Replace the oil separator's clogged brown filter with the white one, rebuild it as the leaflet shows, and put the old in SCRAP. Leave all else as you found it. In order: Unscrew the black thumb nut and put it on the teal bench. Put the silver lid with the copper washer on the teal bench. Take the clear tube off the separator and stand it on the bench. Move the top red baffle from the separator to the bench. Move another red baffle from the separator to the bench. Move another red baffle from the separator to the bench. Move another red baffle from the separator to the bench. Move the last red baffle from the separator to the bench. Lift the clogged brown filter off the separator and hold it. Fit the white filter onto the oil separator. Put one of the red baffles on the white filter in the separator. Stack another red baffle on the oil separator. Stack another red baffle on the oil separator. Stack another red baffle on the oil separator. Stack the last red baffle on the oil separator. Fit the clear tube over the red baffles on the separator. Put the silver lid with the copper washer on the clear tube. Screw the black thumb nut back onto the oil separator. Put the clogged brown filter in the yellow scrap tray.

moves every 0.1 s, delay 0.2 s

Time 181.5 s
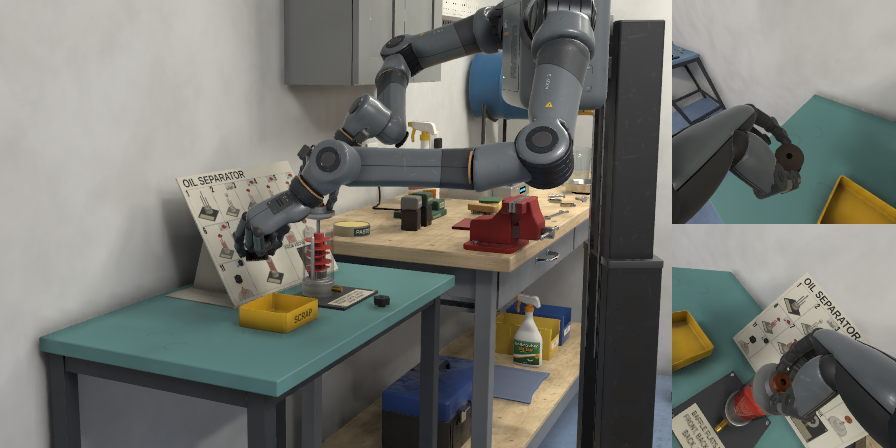C510 R488579735499600499401499513028t516523623i525569625m506566624r487542556e543499813 L463586646479586546586494550021t517479623i526428625m506455563r486457556e587541624

R502506500
R502506500
R502505500
R502505500
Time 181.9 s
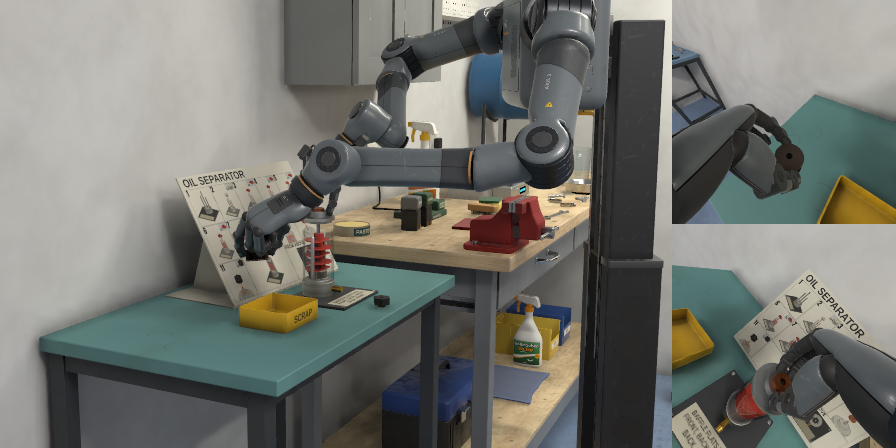C510 R488582735499600499401499513028t517523624i526569625m506566624r486543556e543501813 L463586646479586546586494550021t517479623i526428625m506455563r486457556e587541624

R502506500
R502506500 Lt501487497
R502506499
R502505499499497500500e498499497
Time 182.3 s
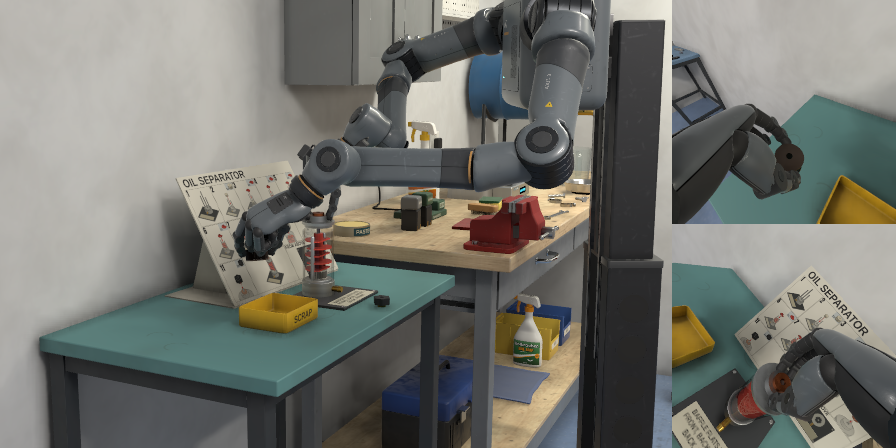C510 R488585735499600499401499513028t517523624i526569625m506566624r486543556e544503813 L463586646479586546586494550021t517479623i526428625m506455563r486457556e587541624

R502503500499492500500e499496500
R502502500500489501500
R502502500500488501500
R502502499500489500500
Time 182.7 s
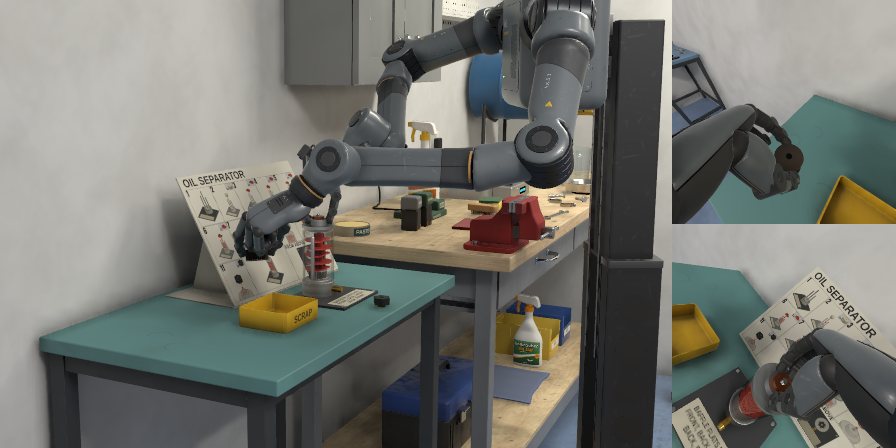C510 R488586735499600498400499506028t517523624i526569625m506566624r486543556e544502813 L463586646479586546586494550021t516479623i526428625m506455563r486457556e587541624

R502502499500489500500
R502503500500489500500
R502503500500489500500
R502502499500492500500t502518495i499488497
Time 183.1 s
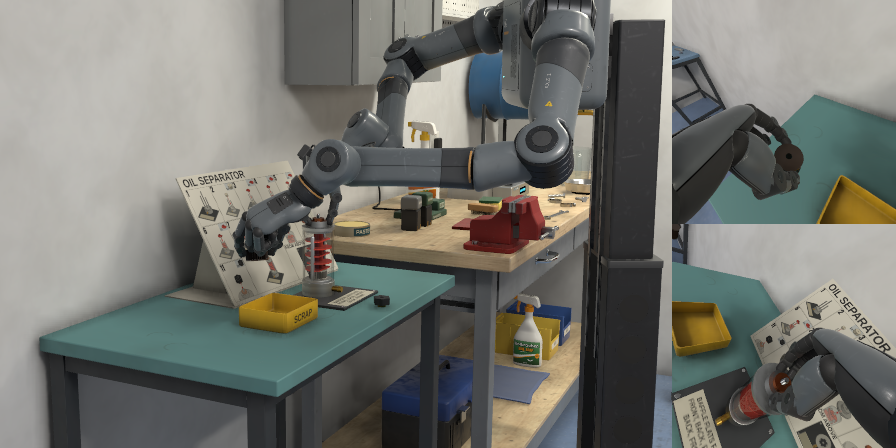C510 R488587735499600498401499488028t517523624i526569625m506566624r486543556e545501816 L463586646479586546586494550021t516479623i526428625m506455563r486457556e587541624

R502501500500496500500e496497496
Re496498495
hold
Rt502517496i499489497
